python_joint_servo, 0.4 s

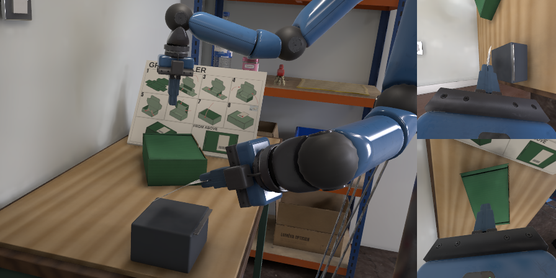R joints -17 37 68 1 -103 -92, 626 -49 205, 3 2 -100, -95 -32 -3, 0. L joints 56 9 83 65 -96 0, 466 432 176, 71 -57 -42, -34 26 -91, 0. Torso joints 786. Base. Camera 418 1073 437, 8 -95 -28, -99 -11 7
right.servo_j([-0.292, 0.641, 1.194, 0.009, -1.802, -1.597])
right.gripper.move(0.000)
left.servo_j([0.984, 0.155, 1.453, 1.134, -1.667, 0.003])
left.gripper.move(0.000)
torso.move(0.786)
base.move(0.000, 0.000, 0.000)

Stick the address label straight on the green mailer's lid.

right.servo_j([-0.292, 0.642, 1.193, 0.009, -1.801, -1.597])
left.servo_j([0.985, 0.156, 1.449, 1.136, -1.667, 0.000])
